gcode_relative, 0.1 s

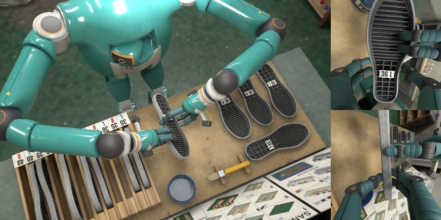R 477 -14 213, -2 70 -71, 2 71 70, 5, tips 0 -13 144, 12 10 145, -12 9 145. L 423 22 198, -2 -70 -71, -1 -71 70, 64, tips 0 42 145, 12 -41 146, -12 -38 146. Base. Camera 727 -110 1118, -35 13 -93, 38 92 -2

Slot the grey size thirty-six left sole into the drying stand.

T1 G91 G1 X0.3 Y-3.2 Z0.3 A-0.9 B0.0 C0.0 S0.0
T2 G91 G1 X-0.2 Y10.1 Z5.9 A0.7 B0.0 C-0.1 S72.5
T2 M100 (thumb) 0.0 5.5 0.0
T2 M100 (index) 0.0 -4.6 0.1
T2 M100 (middle) 0.0 -6.2 0.0
